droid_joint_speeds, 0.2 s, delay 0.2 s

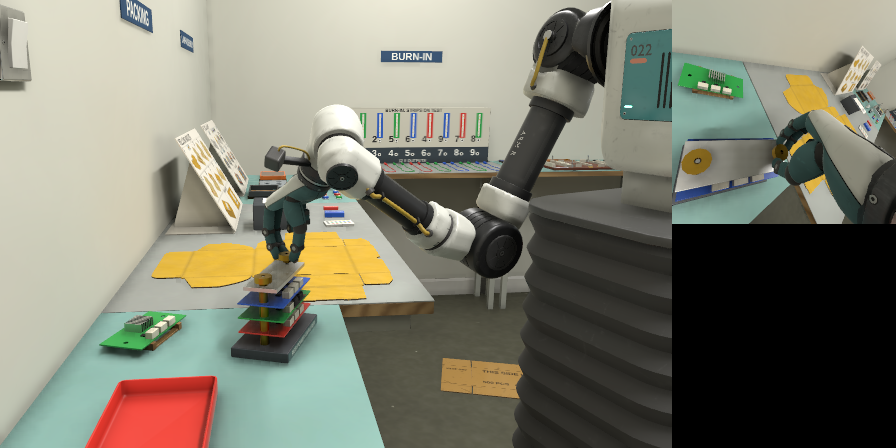R joints 18 8 109 -29 -109 57, 430 -364 931, -1 0 -100, 31 -95 0, 19, tips 16 30 123, 23 65 125, 6 64 125, -10 40 62, -21 39 56. Torso joints 364. Base. Camera 757 500 1190, -42 -88 -22, -90 43 0

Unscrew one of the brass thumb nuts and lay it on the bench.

[-0.51, 0.99, 0.44, 1.60, 0.69, -0.59, 0.95, 0.003, 0.010, -0.005, 0.001, -0.007, -0.001, 0.000, -0.006, 0.001, 0.000, 0.000, 0.000, -0.002, 0.005, -0.007, 0.000, 0.000, 0.000, 0.00]
